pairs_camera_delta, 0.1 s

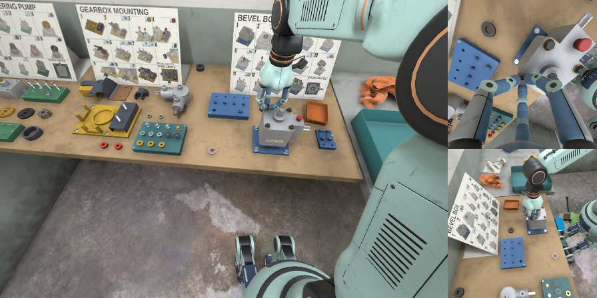R 143 -146 576, 0 53 85, -2 85 -53, 8, tips 0 -12 147, 12 5 147, -9 6 147. Camera 560, 0 -53 -85

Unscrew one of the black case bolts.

position x=+0 y=-1 z=-2 rotation rx=+0.0 ry=+4.2 rz=+6.8 grip=+4 thumb thumb_x=+0 thumb_y=-3 thumb_z=+0 index index_x=+3 index_y=+1 index_z=+0 middle middle_x=-2 middle_y=+2 middle_z=+0
